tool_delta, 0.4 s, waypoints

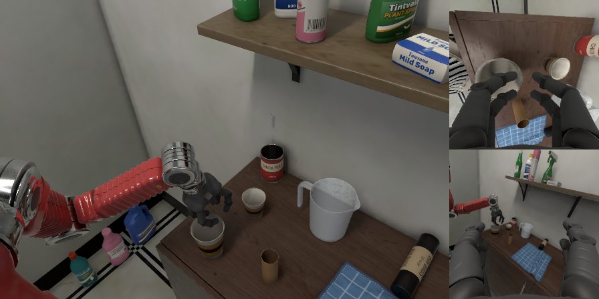R 15 417 -24, 16 7 98, 96 -26 -14, 126, tips 18 -74 147, 18 74 147, -18 74 147, -18 -74 147. L -87 713 562, 22 95 22, 69 -31 65, 24, tips 18 20 147, 18 -19 147, -18 -20 147, -18 20 147. Camera 1721, -6 66 74, 100 9 0

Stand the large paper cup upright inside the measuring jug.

R500500500 L498494515500499500501t500500500m500500500r500500500
